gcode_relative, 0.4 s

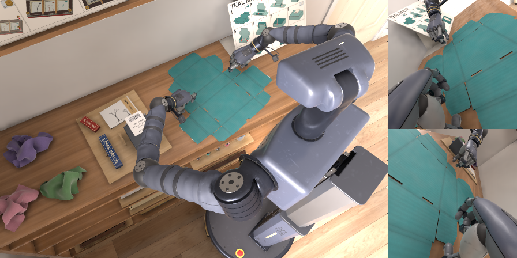R 510 -348 19, 23 15 -96, 23 95 21, 30, tips 16 15 107, 16 78 108, 6 43 74, -10 40 66, -22 39 60. L 528 -34 19, 0 -21 -98, -4 98 -21, 31, tips 16 -15 107, 16 -78 108, 6 -44 74, -10 -41 66, -22 -40 60. Base. Camera 20 421 1171, 32 -31 -90, -71 -70 -1

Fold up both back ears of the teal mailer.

T1 G91 G1 X0.7 Y0.4 Z-1.6 A0.0 B0.0 C0.0 S30.3
T2 G91 G1 X0.0 Y-0.4 Z-2.9 A0.1 B-0.2 C-0.2 S31.1
